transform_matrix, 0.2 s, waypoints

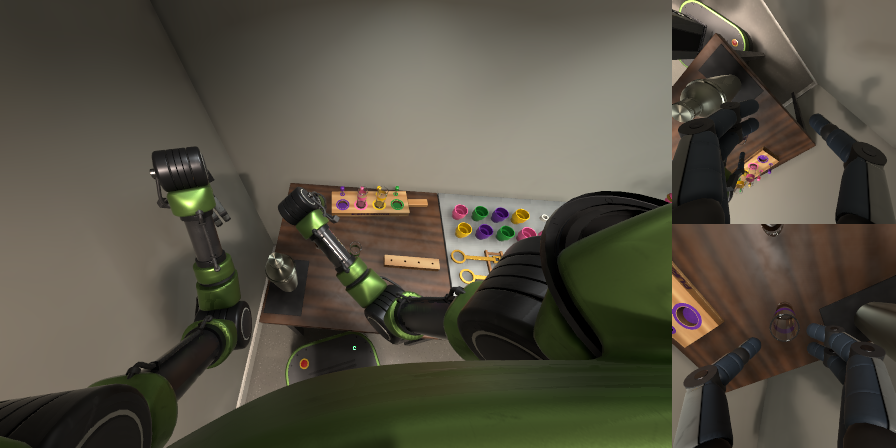R 514 -64 146, 1 0 -100, -76 65 -1, 51, tips 0 -35 145, 12 33 147, -12 33 147. L 536 200 322, 0 0 -100, 90 43 0, 56, tips 0 37 146, 12 -35 146, -12 -35 146. Base. Head -15 60. Camera 98 -17 885, 48 -13 -87, -27 -96 0
right matrix: -0.649 -0.761 0.006 0.514 -0.761 0.649 -0.003 -0.064 -0.002 -0.007 -1.000 0.146; gripper: 0.051; thumb: 0.000 -0.035 0.145; index: 0.012 0.033 0.147; middle: -0.012 0.033 0.147
left matrix: -0.434 0.901 0.005 0.536 0.901 0.434 0.001 0.200 -0.001 0.005 -1.000 0.322; gripper: 0.056; thumb: 0.000 0.037 0.146; index: 0.012 -0.035 0.146; middle: -0.012 -0.035 0.146
base: 0.000 0.000 0.000
head: -0.269 1.047

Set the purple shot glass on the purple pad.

right matrix: -0.642 -0.767 -0.006 0.513 -0.767 0.642 0.003 -0.064 0.001 0.007 -1.000 0.131; thumb: 0.000 -0.035 0.146; middle: -0.012 0.034 0.147
left thumb: 0.000 0.038 0.146; index: 0.012 -0.037 0.147; middle: -0.012 -0.037 0.147
base: 0.000 0.000 -0.001
